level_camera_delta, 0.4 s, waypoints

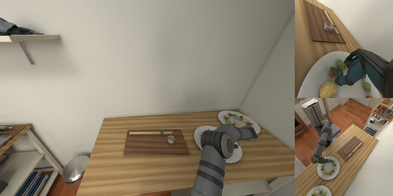R 431 631 442, -13 99 -6, -57 -3 82, 17, tips 14 19 90, 14 60 91, 5 36 62. Base. Camera 688, 0 52 85, 100 0 0

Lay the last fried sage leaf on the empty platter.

R498500500500500500499t500500500i500500500m500500500 B498477500
